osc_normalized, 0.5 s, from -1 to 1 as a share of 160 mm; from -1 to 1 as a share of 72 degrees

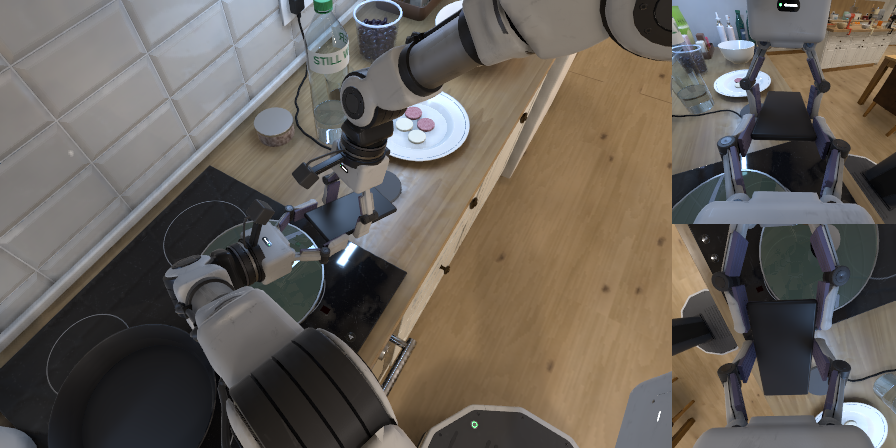R 592 -148 167, 8 25 -97, 94 -34 -1, 71. L 605 -112 173, -32 -91 -25, -94 33 0, 71. Camera 373 155 729, 33 -42 -85, -83 -55 -5

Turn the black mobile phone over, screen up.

[0.000, 0.000, -0.001, 0.000, -0.003, 0.000, -1.00, -0.003, -0.004, 0.002, 0.023, 0.064, 0.017, -0.25]
